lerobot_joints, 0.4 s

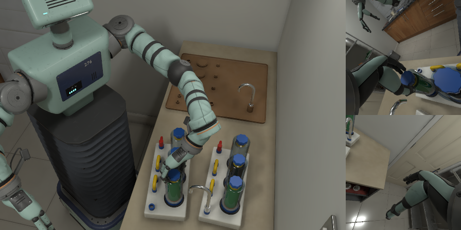R joints 39 74 10 110 114 -123 69, 471 -404 1127, 0 0 -100, 100 0 0, 81, tips 13 -10 103, 18 89 104, 3 90 105. L joints 89 20 -48 47 131 -101 -30, 573 -31 1015, 0 0 -100, 22 97 0, 46, tips 12 -10 104, 18 -69 105, 3 -69 105. Torso joints 242. Base. Camera 951 -449 1906, -45 50 -74, 74 67 0
{"right_j1.pos": 38.5, "right_j2.pos": 74.0, "right_j3.pos": 9.9, "right_j4.pos": 109.8, "right_j5.pos": 113.8, "right_j6.pos": -123.0, "right_j7.pos": 68.6, "right_grip.pos": 100, "right_thumb_x.pos": 12.6, "right_thumb_y.pos": -10.3, "right_thumb_z.pos": 103.3, "right_index_x.pos": 17.8, "right_index_y.pos": 89.0, "right_index_z.pos": 104.3, "right_middle_x.pos": 3.4, "right_middle_y.pos": 89.6, "right_middle_z.pos": 105.3, "left_j1.pos": 89.0, "left_j2.pos": 19.9, "left_j3.pos": -48.2, "left_j4.pos": 47.1, "left_j5.pos": 131.5, "left_j6.pos": -101.4, "left_j7.pos": -29.6, "left_grip.pos": 57, "left_thumb_x.pos": 12.4, "left_thumb_y.pos": -10.1, "left_thumb_z.pos": 104.3, "left_index_x.pos": 17.5, "left_index_y.pos": -68.8, "left_index_z.pos": 105.4, "left_middle_x.pos": 3.2, "left_middle_y.pos": -68.5, "left_middle_z.pos": 105.1, "t1.pos": 241.9, "forward.pos": 0.0, "left.pos": 0.0, "turn_left.pos": 0.0}

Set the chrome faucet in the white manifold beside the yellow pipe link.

{"right_j1.pos": 38.8, "right_j2.pos": 74.3, "right_j3.pos": 9.7, "right_j4.pos": 109.9, "right_j5.pos": 114.1, "right_j6.pos": -123.1, "right_j7.pos": 68.8, "right_grip.pos": 100, "right_thumb_x.pos": 12.6, "right_thumb_y.pos": -10.3, "right_thumb_z.pos": 103.3, "right_index_x.pos": 17.8, "right_index_y.pos": 89.0, "right_index_z.pos": 104.3, "right_middle_x.pos": 3.4, "right_middle_y.pos": 89.6, "right_middle_z.pos": 105.3, "left_j1.pos": 88.2, "left_j2.pos": 30.9, "left_j3.pos": -49.0, "left_j4.pos": 60.0, "left_j5.pos": 135.8, "left_j6.pos": -101.7, "left_j7.pos": -21.7, "left_grip.pos": 43, "left_thumb_x.pos": 12.4, "left_thumb_y.pos": -15.1, "left_thumb_z.pos": 104.3, "left_index_x.pos": 17.5, "left_index_y.pos": -62.3, "left_index_z.pos": 105.5, "left_middle_x.pos": 3.2, "left_middle_y.pos": -62.3, "left_middle_z.pos": 105.1, "t1.pos": 241.1, "forward.pos": 0.0, "left.pos": 0.0, "turn_left.pos": 0.0}
